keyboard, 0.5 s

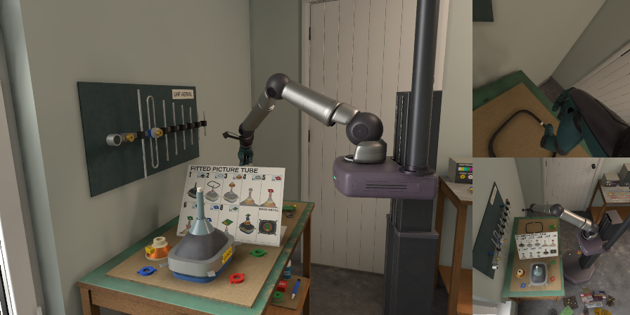R 12 361 1608, -13 99 -10, 8 11 99, 16, tips 17 25 106, 17 69 108, 6 44 74, -10 40 66, -21 39 60. Base. Camera 552, -1 18 98, 100 3 0

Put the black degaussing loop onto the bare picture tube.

> a42 f72 s2 i6 q4 j14 x1
